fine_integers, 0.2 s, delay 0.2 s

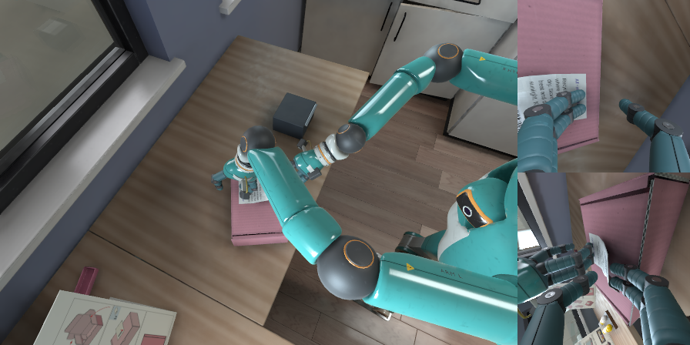R 573 197 110, 51 67 -54, -45 -33 -83, 17, tips 0 -17 145, 12 17 146, -12 17 148. L 670 270 104, 30 21 -93, 74 57 37, 47, tips 0 31 145, 12 -34 147, -12 -34 147. Base. Camera 388 484 824, 30 -36 -88, -82 -57 -4
57312,19718,10963,-19795,8510,-2864,1680,0,-1720,14524,1152,1668,14609,-1151,1673,14787,66956,26996,10415,12910,26255,4882,4727,0,3055,14523,1151,-3409,14697,-1152,-3355,14740,0,0,0

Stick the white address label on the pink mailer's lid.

54770,17546,10862,-19833,8468,-2763,1648,0,-1760,14474,1152,1654,14614,-1151,1596,14611,67104,27300,9653,12864,26224,5045,4787,0,3083,14529,1151,-3467,14795,-1151,-3256,14787,-10,-2,1
